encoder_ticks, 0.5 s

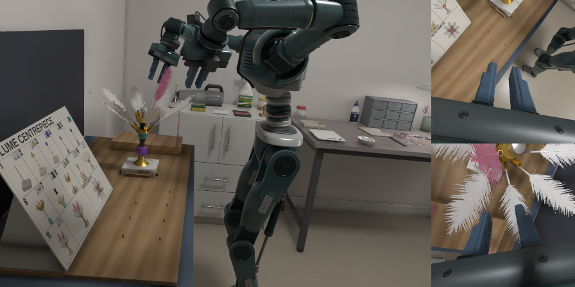R joints 94 20 -86 100 83 -75 -46, 472 34 342, 26 28 -92, 75 55 38, 32. L joints 34 118 -42 95 -33 78 98, 325 490 408, 24 -51 -83, -90 -44 1, 18. Torso joints 490. Base. Camera 318 1445 548, -7 -95 -30, -99 4 11
3122,2275,1067,3181,2991,1189,1525,32,2435,3391,1573,3134,1669,2936,3158,18,490,0,0,2048

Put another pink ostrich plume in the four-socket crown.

3077,2418,1067,3102,3092,1173,1503,32,2434,3392,1576,3133,1670,2939,3159,18,488,0,0,2048
